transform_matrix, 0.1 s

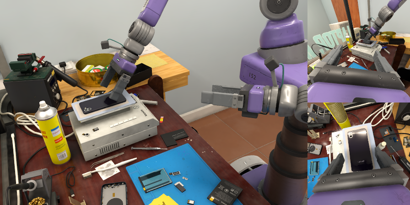R 584 -344 165, 63 0 -78, 0 -100 0, 94. L 409 0 269, 63 -78 -7, -75 -57 -34, 94. Camera 781 474 640, -34 -76 -55, -89 44 -7
right matrix: 0.777 0.001 0.629 0.584 -0.001 -1.000 0.004 -0.344 0.629 -0.004 -0.777 0.165; gripper: 0.094
left matrix: -0.225 -0.746 0.627 0.409 -0.266 -0.572 -0.776 0.000 0.937 -0.341 -0.070 0.269; gripper: 0.094

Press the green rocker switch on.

right matrix: 0.759 0.010 0.651 0.561 0.006 -1.000 0.008 -0.347 0.651 -0.002 -0.759 0.171; gripper: 0.054
left matrix: -0.225 -0.746 0.627 0.408 -0.266 -0.572 -0.776 0.000 0.937 -0.342 -0.070 0.269
